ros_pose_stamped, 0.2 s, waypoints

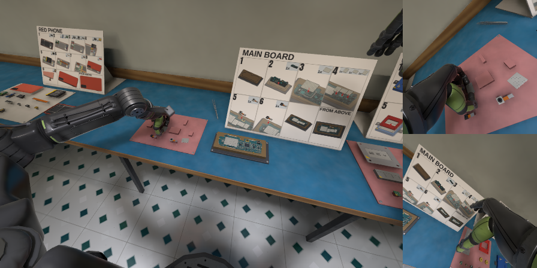R 534 -253 326, 0 0 -100, 100 0 0, 96, tips 15 -12 123, 21 106 124, 4 106 125, -13 107 122, -28 104 102. L 519 299 2, 0 0 -100, -100 -2 0, 13, tips 17 -27 106, 17 -66 108, 6 -44 71, -10 -40 63, -21 -40 57. Base. Head 16 44. Camera 101 23 442, 69 20 -70, 27 -96 0
right_pose: {position: {x: 0.5336, y: -0.2530, z: 0.3258}, orientation: {x: -0.707, y: -0.707, z: 0.001, w: 0.001}}
right_gripper: {position: 0.0960}
right_thumb: {thumb_x: 0.0149, thumb_y: -0.0119, thumb_z: 0.1231}
right_index: {index_x: 0.0211, index_y: 0.1056, index_z: 0.1242}
right_middle: {middle_x: 0.0039, middle_y: 0.1062, middle_z: 0.1253}
right_ring: {ring_x: -0.0126, ring_y: 0.1067, ring_z: 0.1216}
right_little: {little_x: -0.0282, little_y: 0.1043, little_z: 0.1022}
left_pose: {position: {x: 0.5188, y: 0.2988, z: 0.0024}, orientation: {x: 0.713, y: -0.702, z: 0.002, w: 0.000}}
left_gripper: {position: 0.0132}
left_thumb: {thumb_x: 0.0170, thumb_y: -0.0268, thumb_z: 0.1062}
left_index: {index_x: 0.0173, index_y: -0.0663, index_z: 0.1075}
left_middle: {middle_x: 0.0063, middle_y: -0.0438, middle_z: 0.0714}
left_ring: {ring_x: -0.0098, ring_y: -0.0399, ring_z: 0.0635}
left_little: {little_x: -0.0215, little_y: -0.0395, little_z: 0.0570}
base: {forward: 0.0000, left: 0.0000, turn_left: 0.000}
head: {pan: 0.278, tilt: 0.769}

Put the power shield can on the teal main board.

right_pose: {position: {x: 0.5336, y: -0.2534, z: 0.3259}, orientation: {x: -0.707, y: -0.707, z: 0.000, w: 0.000}}
left_pose: {position: {x: 0.5187, y: 0.2989, z: 0.0112}, orientation: {x: 0.712, y: -0.702, z: 0.002, w: 0.000}}
left_gripper: {position: 0.0000}
left_thumb: {thumb_x: 0.0181, thumb_y: -0.0308, thumb_z: 0.1052}
left_index: {index_x: 0.0183, index_y: -0.0613, index_z: 0.1065}
left_middle: {middle_x: 0.0063, middle_y: -0.0438, middle_z: 0.0684}
left_ring: {ring_x: -0.0098, ring_y: -0.0399, ring_z: 0.0605}
left_little: {little_x: -0.0205, little_y: -0.0405, little_z: 0.0550}
base: {forward: 0.0000, left: -0.0001, turn_left: 0.000}
